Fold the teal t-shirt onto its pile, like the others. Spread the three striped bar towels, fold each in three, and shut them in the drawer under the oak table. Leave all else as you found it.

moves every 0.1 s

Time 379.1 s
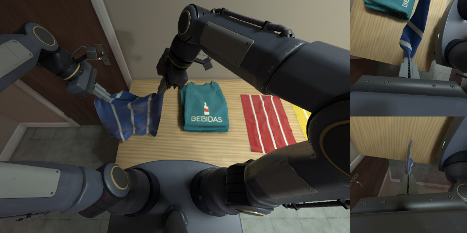C560 R486592330458591499518508402001e546524263 L439601329539592500516493402003e421528254 E500560

R500479483492518501500 L500480486501503500500
R500479484492517500500 L500480486501503500500
R500481485492516500500 L499481487501502500500
R499483486493514501500 L499483488501502500500
R499487489495511501500 L500488490
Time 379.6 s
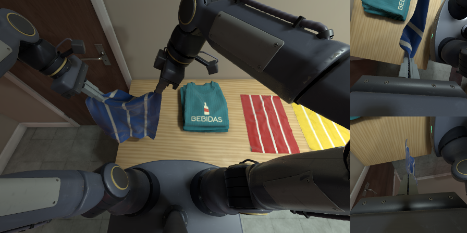C560 R486583323457590499490495401001e552524257 L438592323539592500512495401003e425528246 E500560

R500490493497508500500 L501491493
R501495496498505500500 L500495496500501500500
R501498498
hold
hold
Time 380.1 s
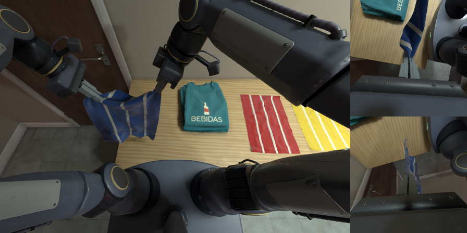C560 R486581322457590500484492402001e553524256 L438591321539592500511495401003e426528244 E500560

L501499499
hold
hold
hold
hold
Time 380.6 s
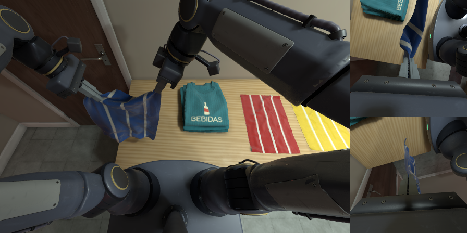C560 R486581322457590500484492402001e553524256 L438591321539592500511495401003e426528244 E500560

hold
hold
hold
hold
hold
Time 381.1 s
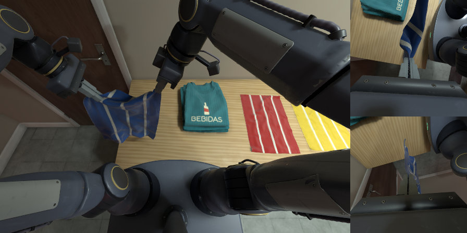C560 R486581322457590500484492402001e553524256 L438591321539592500511495401003e426528244 E500560

hold
hold
hold
hold
hold
